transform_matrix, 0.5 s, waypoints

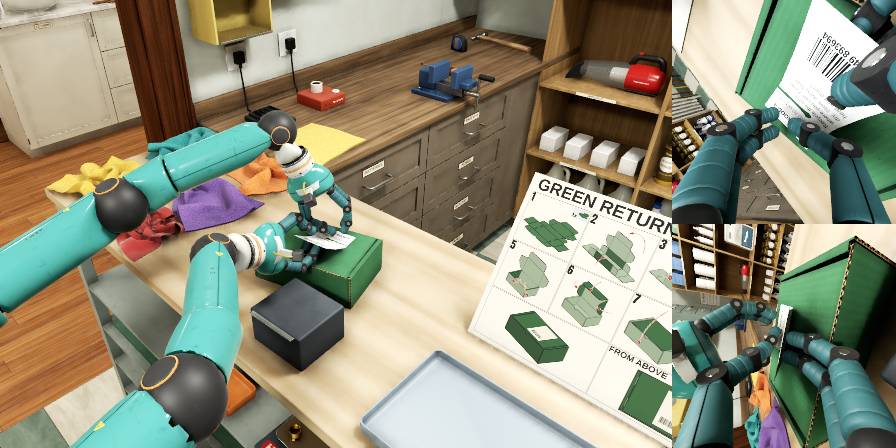R 706 227 965, 85 35 -40, -25 -39 -89, 12, tips 0 -22 146, 12 11 146, -12 5 145. L 782 262 956, 39 -19 -90, -80 40 -44, 8, tips 0 13 144, 12 -13 146, -12 -12 147. Base. Camera 377 -540 1555, 38 75 -55, 89 -46 -2
right matrix: 0.469 -0.249 0.848 0.706 -0.849 -0.392 0.354 0.227 0.244 -0.886 -0.395 0.965; gripper: 0.012; thumb: 0.000 -0.022 0.146; index: 0.012 0.011 0.146; middle: -0.012 0.005 0.145
left matrix: -0.445 -0.804 0.394 0.782 -0.895 0.401 -0.193 0.262 -0.003 -0.439 -0.899 0.956; gripper: 0.008; thumb: 0.000 0.013 0.144; index: 0.012 -0.013 0.146; middle: -0.012 -0.012 0.147
base: 0.000 0.000 0.000

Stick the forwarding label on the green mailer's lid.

right matrix: 0.469 -0.250 0.847 0.700 -0.849 -0.392 0.354 0.222 0.243 -0.885 -0.397 0.964; gripper: 0.016; thumb: 0.000 -0.025 0.146; middle: -0.012 0.004 0.146
left matrix: -0.446 -0.809 0.382 0.782 -0.895 0.403 -0.192 0.263 0.001 -0.428 -0.904 0.945; gripper: 0.027; thumb: 0.000 0.031 0.150; index: 0.012 -0.013 0.147; middle: -0.012 -0.014 0.147
